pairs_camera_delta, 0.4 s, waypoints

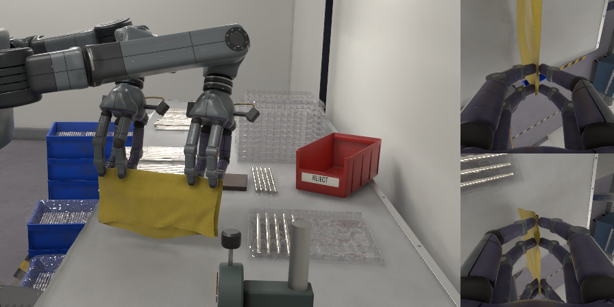R -52 52 1285, -14 98 -16, -22 -19 -96, 2, tips 22 -11 175, 22 10 174, -22 10 174, -22 -10 174. L -238 35 1327, -14 98 -16, -21 -18 -96, 0, tips 22 10 175, 22 -9 175, -22 -10 175, -22 11 175. Camera 521, 3 -97 -25

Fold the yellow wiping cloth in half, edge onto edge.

R: position x=-1 y=+9 z=+44 rotation rx=-5.5 ry=-11.0 rz=-1.9 grip=-2 thumb thumb_x=+0 thumb_y=+1 thumb_z=-1 index index_x=+0 index_y=-1 index_z=-1 middle middle_x=+0 middle_y=-3 middle_z=-1 ring ring_x=+0 ring_y=+3 ring_z=-1 | L: position x=-1 y=+18 z=+10 rotation rx=-6.0 ry=-10.5 rz=-2.0 grip=-1 thumb thumb_x=+0 thumb_y=-2 thumb_z=+0 index index_x=+0 index_y=+3 index_z=-1 middle middle_x=+0 middle_y=+4 middle_z=-1 ring ring_x=+0 ring_y=-3 ring_z=-1
